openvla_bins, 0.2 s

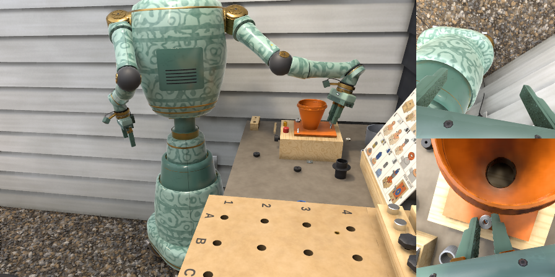R 508 -76 1505, -29 91 29, -29 -37 88, 18. L -372 5 1733, 13 88 45, -47 -34 81, 110. Base. Camera 1395, -4 -92 -39

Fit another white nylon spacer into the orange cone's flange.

128 131 129 128 128 128 1 128 128 128 128 128 128 255 128 128 128
